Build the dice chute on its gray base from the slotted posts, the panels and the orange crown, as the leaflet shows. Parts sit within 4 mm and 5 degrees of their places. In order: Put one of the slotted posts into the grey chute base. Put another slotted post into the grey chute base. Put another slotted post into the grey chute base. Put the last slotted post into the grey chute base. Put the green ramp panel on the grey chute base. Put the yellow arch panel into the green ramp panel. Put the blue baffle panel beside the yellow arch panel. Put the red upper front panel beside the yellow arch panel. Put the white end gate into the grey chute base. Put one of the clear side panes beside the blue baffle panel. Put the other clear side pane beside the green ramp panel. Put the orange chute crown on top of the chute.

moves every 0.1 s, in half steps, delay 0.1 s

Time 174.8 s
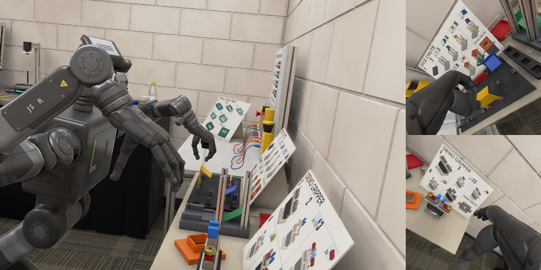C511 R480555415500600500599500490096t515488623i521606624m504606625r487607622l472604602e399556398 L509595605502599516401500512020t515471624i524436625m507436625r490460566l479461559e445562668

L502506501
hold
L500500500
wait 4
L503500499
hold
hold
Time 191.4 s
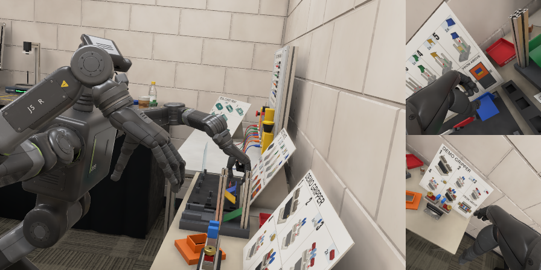C511 R480555415500600500599500490096t515488623i521606624m504606625r487607622l472604602e400556398 L544607580500600500401500512014t515467624i523439625m507438625r490460566l478461559e476560650

L500514500t500497499i500503500m500501500r500500499
L499506502t501494498i500504499m500503499r500500497l500500498
Lt500501500i500499500m500500501r500500501l500500501
Lt500498500i500501500m500501500r500499500l500501500
Lt499503502i500500501m500501501r500500502l500500502
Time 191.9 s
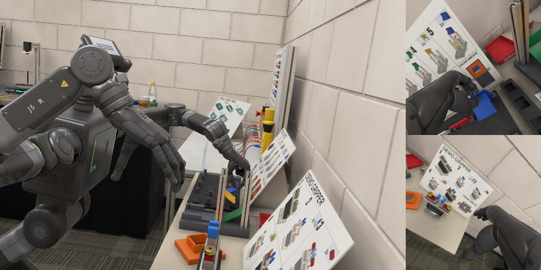C511 R480555415500600500599500490096t515488623i521606624m504606625r487607622l472604602e400556398 L544610580500600500401500512007t516463623i523441625m506440625r490460565l479461559e476560650

Lt500499501i500503500m500504500
Lt500498501i500504500m500504500
Lt500496500i500505500m500505500
Lt500496500m500505500
Lt500499500i500505500m500505500
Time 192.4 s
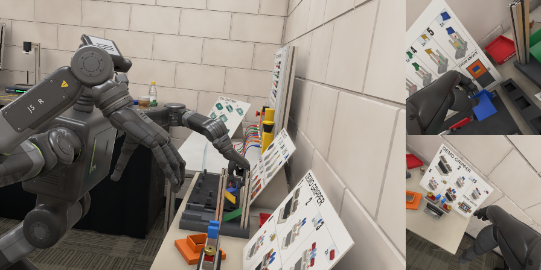C511 R480555415500600500599500490096t515488623i521606624m504606625r487607622l472604602e400556398 L544610580500600500401500512001t515462625i524446626m506446625r490460566l478461560e476560650

Lt500496498i500501499m500500499
Lt501491497i499502499m500501498r500500498l501500498
Lt501486495i499503498m500503497r500500497
Lt501489496l501500497
Li499506498m499505498r500500497
